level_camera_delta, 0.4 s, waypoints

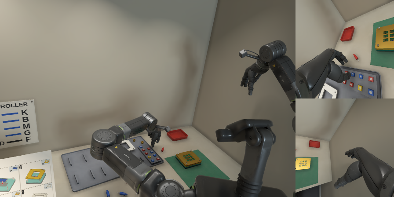R 498 305 945, 0 100 0, 14 0 99, 96, tips 15 -12 123, 21 106 124, 4 106 125, -13 107 122, -28 104 102. L 115 726 1051, 1 100 1, -39 1 -92, 35, tips 15 -22 125, 23 -72 126, 6 -71 125, -10 -40 66, -21 -39 60. Base. Camera 1599, 4 39 92, 99 -10 0

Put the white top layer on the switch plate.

R500500500500500500500 L402502527500549500491t500496499i500503499m500502500l499500500 B500500500
